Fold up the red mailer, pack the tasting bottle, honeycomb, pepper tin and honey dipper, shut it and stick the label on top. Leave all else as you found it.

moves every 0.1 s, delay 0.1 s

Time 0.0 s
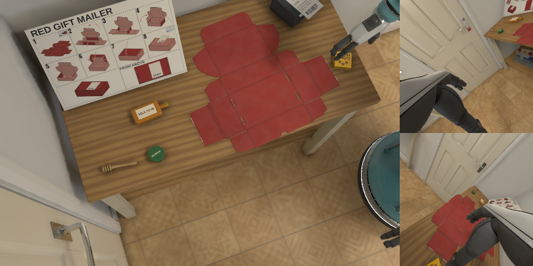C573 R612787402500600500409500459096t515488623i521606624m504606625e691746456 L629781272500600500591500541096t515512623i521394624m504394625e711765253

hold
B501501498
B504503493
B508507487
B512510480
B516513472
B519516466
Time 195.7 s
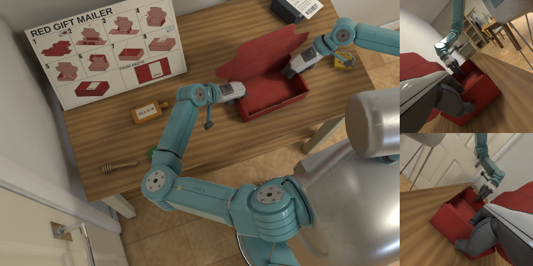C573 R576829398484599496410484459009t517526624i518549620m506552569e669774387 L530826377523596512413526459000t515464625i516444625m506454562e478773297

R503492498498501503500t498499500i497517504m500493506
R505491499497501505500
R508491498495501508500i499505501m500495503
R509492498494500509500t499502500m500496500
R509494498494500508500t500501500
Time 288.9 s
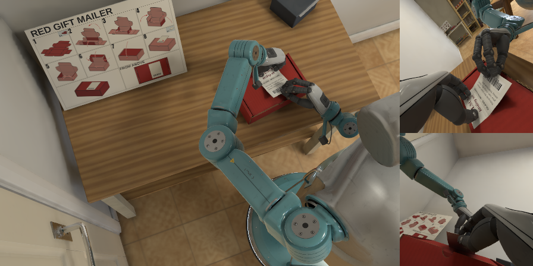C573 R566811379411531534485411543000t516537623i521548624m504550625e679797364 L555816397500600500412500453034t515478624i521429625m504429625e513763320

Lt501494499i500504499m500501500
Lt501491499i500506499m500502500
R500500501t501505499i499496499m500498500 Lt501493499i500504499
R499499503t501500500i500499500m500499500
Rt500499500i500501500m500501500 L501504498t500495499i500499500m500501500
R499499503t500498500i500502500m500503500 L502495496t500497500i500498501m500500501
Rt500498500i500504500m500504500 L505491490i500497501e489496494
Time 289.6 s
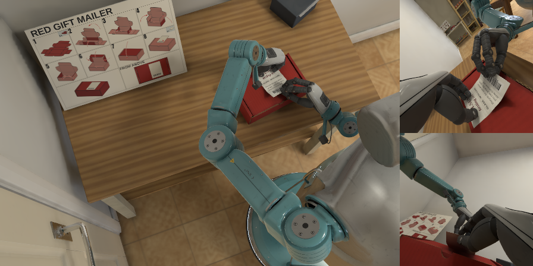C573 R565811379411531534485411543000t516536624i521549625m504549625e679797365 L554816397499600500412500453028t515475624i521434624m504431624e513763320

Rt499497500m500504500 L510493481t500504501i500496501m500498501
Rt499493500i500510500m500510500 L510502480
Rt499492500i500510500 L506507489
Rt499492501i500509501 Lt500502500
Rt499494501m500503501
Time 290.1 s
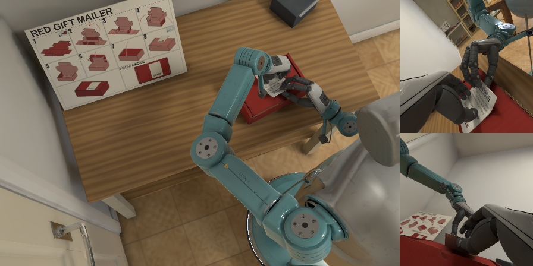C573 R565811379411531534485411543013t515530624i521557624m504559625e679797365 L558815390500600500412500453032t515477624i521429625m504429626e508764316

Rt499496501 L500500500
hold
Rt500499500
L500503500
Rt500501500 L500507500
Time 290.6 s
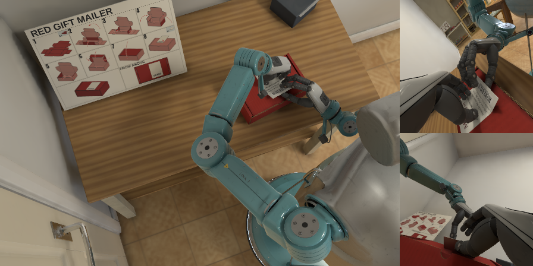C573 R565811379411531534485411543023t515524625i521562626m504562626e679797365 L558816390500600500412500453034t515478624i521429625m504429626e508764316

L500511500
Rt501502500 L500514499
Rt501503500 L499515499m500498500
hold
R501500499t502503500 Li500499500m499497501
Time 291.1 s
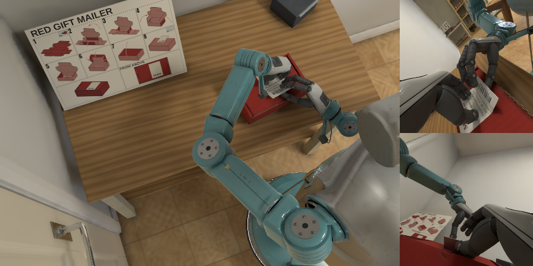C573 R565811379411531534485411543022t514525625i521562626m504562626e679797365 L558816391500600501412500453034t515479624i521430625m504431625e509765316

R502500496 L499515498t500498501m499497501
R504500493 Li500498501
R505500491t502504499
R505499490t504506499 Lm500497502
R506499490 Lt499498500
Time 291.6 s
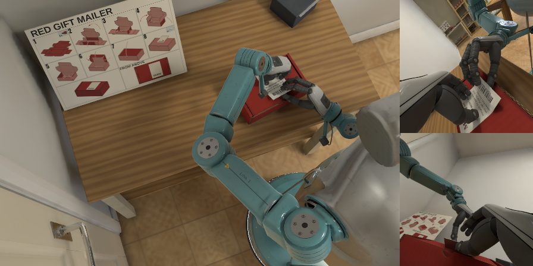C573 R566811378412531535485411543024t512524625i521562626m504562626e680797364 L558816391500600500412500453034t516478624i521430625m504429625e509764316

R506499493t503504499
Rt500501500
Rt499501500 Lt499497500i500497500
Rt499502501 L499516498
Rt499502500
Lm501497501
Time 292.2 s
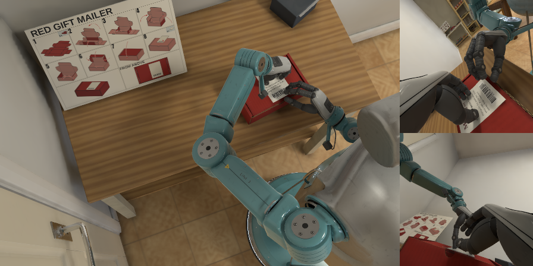C573 R568811374411531534485411543017t516530625i521562626m504562626e681797362 L558816391500600501412500453035t516478624i521428625m504429625e509765316

Lt498497500
hold
Lt498497500m501497502
R499501502
Lt498496500m500497502
Li499500500
Lt497496500
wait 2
R512497508 L499510498t497498500i500498501m500494502
R525492515 L499504497
R536488523 L500498497t497499500i501498500m500494502
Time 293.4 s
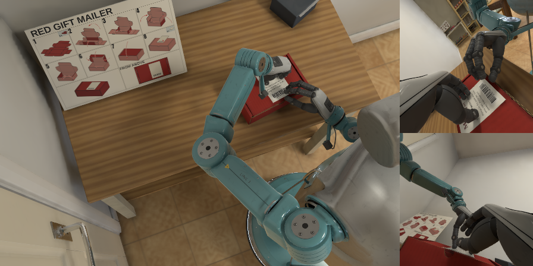C573 R569811375411531535485411543016t515531624i521562626m504562626e683796363 L558816390499600501412500453035t515478625i520427625m504428625e509765316

R539485529 L502493496t498501500i501499500
R540484533e529460529 L506490490t501503500i501500500
R537484535 L510491482t502503500i500501500m500502499
R531486533 L511498477m500504499
R524488527 L511505478m500504499
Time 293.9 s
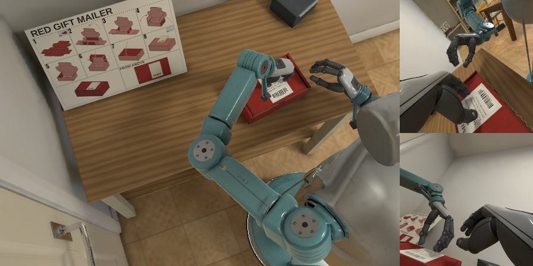C573 R589803391411532534485411543016t515531624i521562626m504562626e698778376 L561813386500600500412500453039t514479625i521426626m504423627e506764314

R513493516 L508511486m500502499
R505498506 L503513494
L500514499
L500513500
L500512499
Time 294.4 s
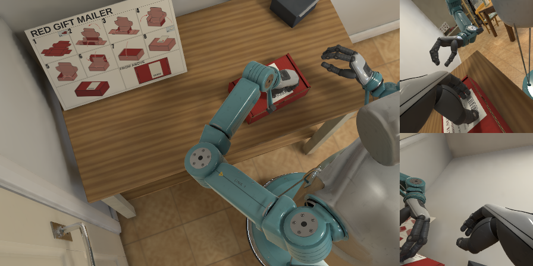C573 R595800398411531534485411543016t515531624i521562626m504562626e701769381 L564817380500600501412500453038t515480625i521427626m504427625e504767310

Lt500499500
R499501501
Li500499500
hold
Lt501498500
hold
Li500499500m500498501
Lt501497500
L499509499t501501500i500495500m500494501
L499504499
L498496499i500494500m500493501e496494500
